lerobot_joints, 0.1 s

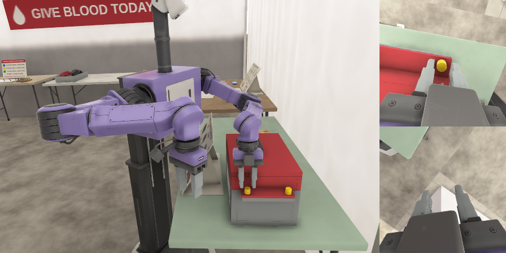R joints 149 83 37 118 -46 -112 -11, 419 -380 318, 0 0 -100, 98 -18 0, 45. L joints 71 1 102 78 -82 -103 45, 486 -130 210, 10 -18 -98, -87 -49 0, 31. Torso joints 781. Base. Camera 766 -859 724, -54 76 -36, 83 56 -5
{"right_j1.pos": 149.0, "right_j2.pos": 82.7, "right_j3.pos": 36.6, "right_j4.pos": 117.6, "right_j5.pos": -45.6, "right_j6.pos": -111.9, "right_j7.pos": -11.2, "right_grip.pos": 48, "left_j1.pos": 70.8, "left_j2.pos": 0.6, "left_j3.pos": 101.8, "left_j4.pos": 77.7, "left_j5.pos": -82.2, "left_j6.pos": -102.5, "left_j7.pos": 45.3, "left_grip.pos": 33, "t1.pos": 781.1, "forward.pos": 0.0, "left.pos": 0.0, "turn_left.pos": 0.0}

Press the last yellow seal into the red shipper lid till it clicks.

{"right_j1.pos": 149.1, "right_j2.pos": 82.8, "right_j3.pos": 36.6, "right_j4.pos": 117.6, "right_j5.pos": -45.6, "right_j6.pos": -112.0, "right_j7.pos": -11.1, "right_grip.pos": 48, "left_j1.pos": 71.1, "left_j2.pos": -0.4, "left_j3.pos": 101.7, "left_j4.pos": 76.5, "left_j5.pos": -82.0, "left_j6.pos": -102.4, "left_j7.pos": 45.1, "left_grip.pos": 33, "t1.pos": 781.1, "forward.pos": 0.0, "left.pos": 0.0, "turn_left.pos": 0.0}
